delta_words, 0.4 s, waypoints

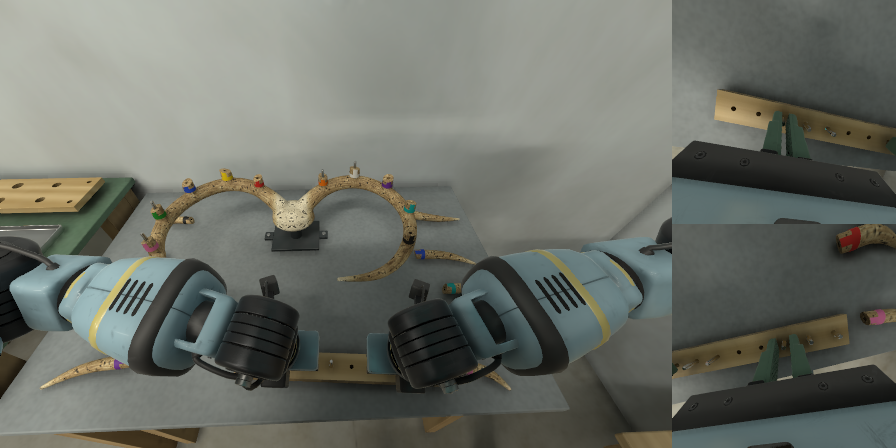R 101 492 152, 1 98 21, 100 -1 -4, 17. L -80 491 158, 0 98 21, 100 0 -3, 8. Base. Head 0 46. Camera 534, 0 72 70, 100 0 0

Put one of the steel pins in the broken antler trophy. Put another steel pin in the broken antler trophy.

R up 1 tipaway 0 close 17 L right 0 close 7
